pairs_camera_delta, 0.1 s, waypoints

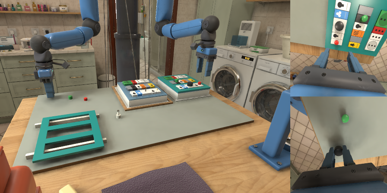R -439 -14 852, -2 91 41, 35 39 -85, 27. L 291 -123 920, -2 91 41, -35 -39 85, 58. Base. Camera 386, 2 -91 -41

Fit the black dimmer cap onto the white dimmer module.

R: position x=+31 y=-45 z=-20 rotation rx=+0.0 ry=+0.5 rz=+0.2 grip=-12 | L: position x=+0 y=-1 z=+1 rotation rx=+0.2 ry=+0.2 rz=+0.2 | base forward=+0 left=+0 turn_left=+0.0
